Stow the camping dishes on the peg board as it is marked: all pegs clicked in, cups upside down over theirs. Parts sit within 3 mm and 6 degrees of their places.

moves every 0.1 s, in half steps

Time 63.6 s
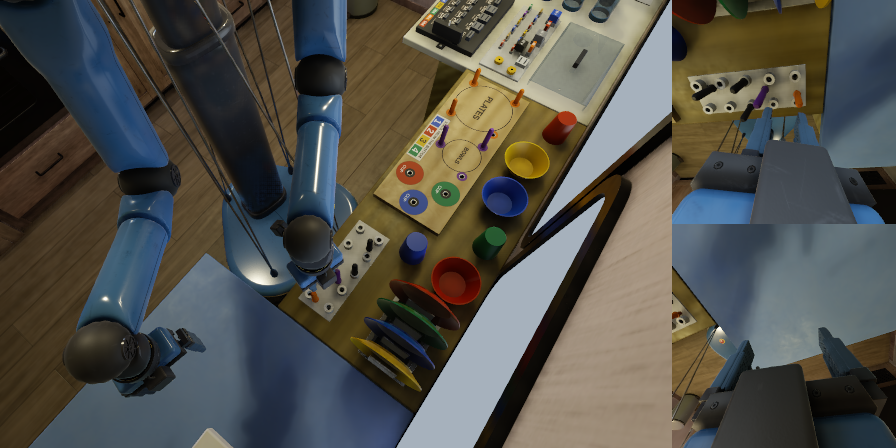C566 R422684266500600500424500435094e414648342 L486699308501600501419501441034e490638386

L476502471499502502500
hold
hold
L501500502
hold
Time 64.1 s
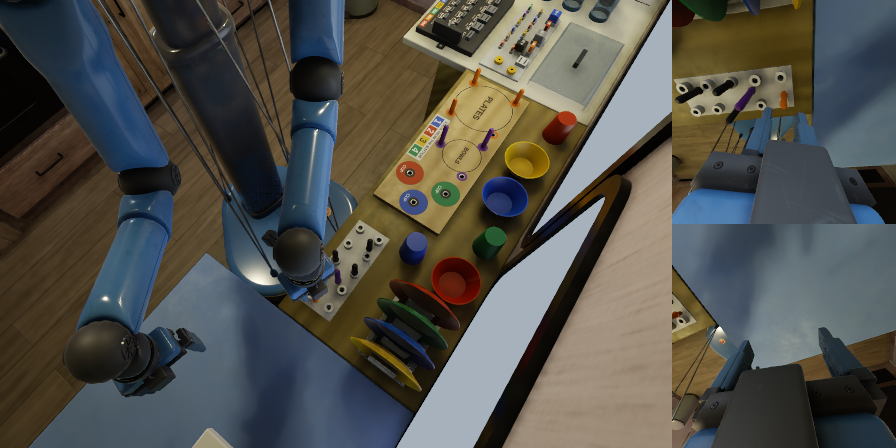C566 R422684266500600500424500435094e414648342 L482700303500600500418500442034e489636382

hold
hold
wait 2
L500500500
hold
hold
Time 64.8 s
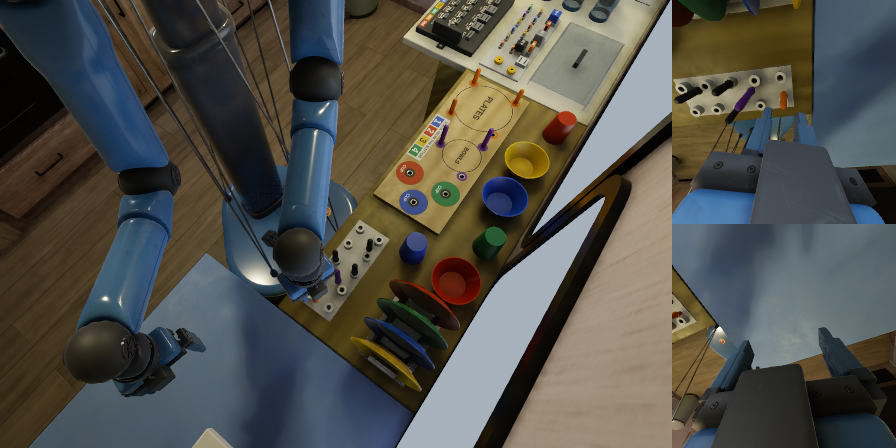C566 R422684266500600500424500435094e414648342 L481700303500600500418500442034e489636382

L500520500
L500542500
L501556502
L500560500
L500550500
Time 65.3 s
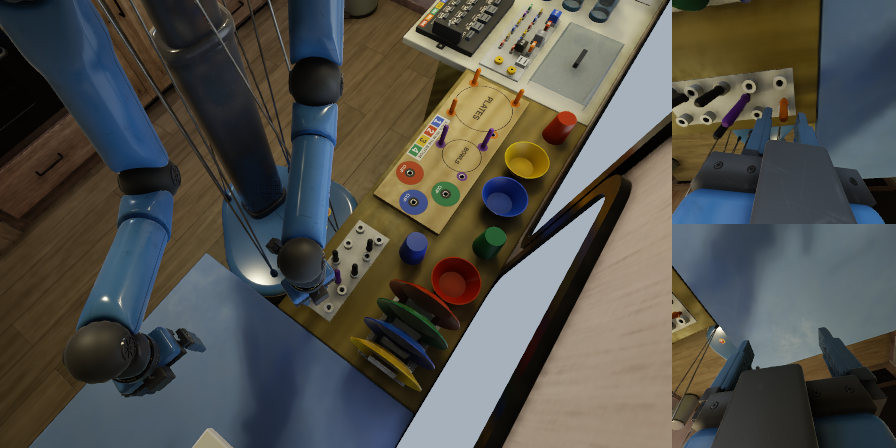C566 R422684266500600500424500435094e414648342 L481711303500600500418500442034e489634380

L498534501
L498518501
L500504500
hold
hold
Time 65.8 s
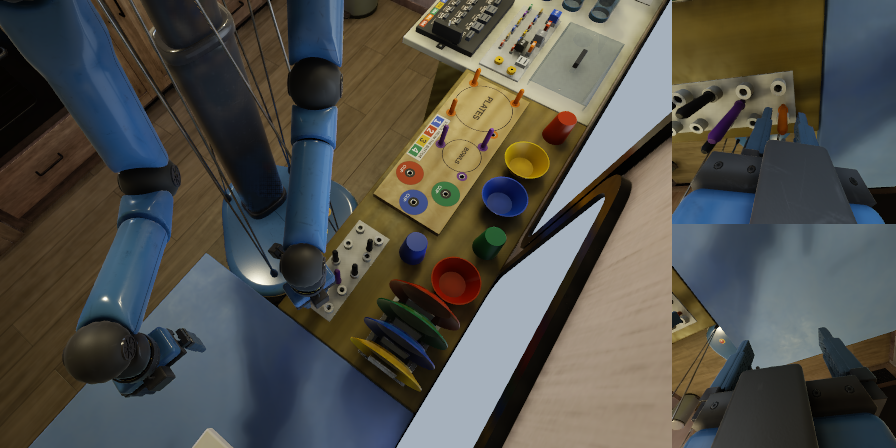C566 R422684266500600500424500435094e414648342 L481716303500600500418500442034e489633379

hold
L500500500500500500466
hold
hold
hold
hold
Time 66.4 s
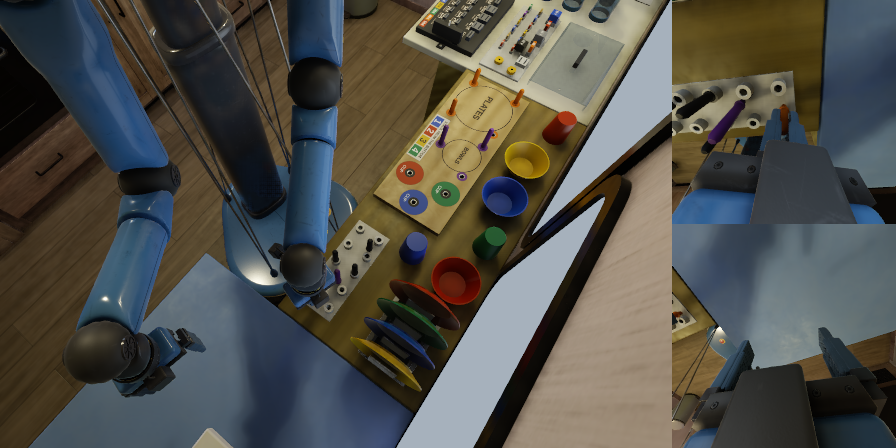C566 R422684266500600500424500435094e414648342 L481716303500600500418500442012e489633379

hold
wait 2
L500482500
L500462500
L501442502
L501424504
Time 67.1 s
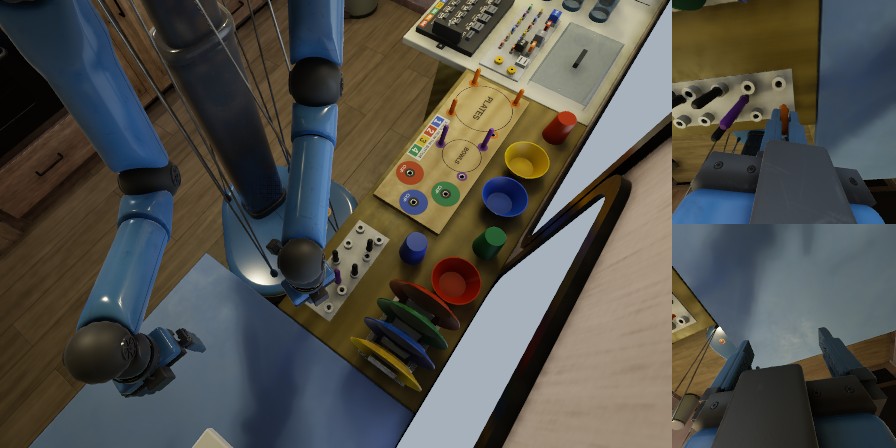C566 R422684265500600500424500435094e414648342 L481708303500600500418500442012e489635381

L506410507
L516406514
L538422533500496500500
L560448556502492499500
L574474569502492499500
